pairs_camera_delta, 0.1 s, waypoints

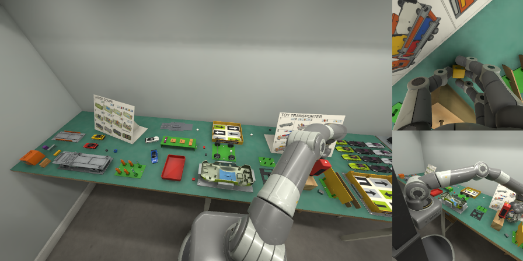R 759 212 893, 6 75 66, 71 44 -56, 24, tips 0 -22 175, 30 4 176, 0 24 179, -30 6 177. Base. Camera 810, 0 -70 -71

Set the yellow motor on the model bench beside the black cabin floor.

position x=+0 y=-1 z=+0 rotation rx=+0.1 ry=-0.4 rz=-0.7 grip=-14 thumb thumb_x=+0 thumb_y=+6 thumb_z=-2 index index_x=+0 index_y=-1 index_z=+0 middle middle_x=+0 middle_y=-9 middle_z=-2 ring ring_x=+0 ring_y=+0 ring_z=+0 | base forward=+0 left=+0 turn_left=-0.1
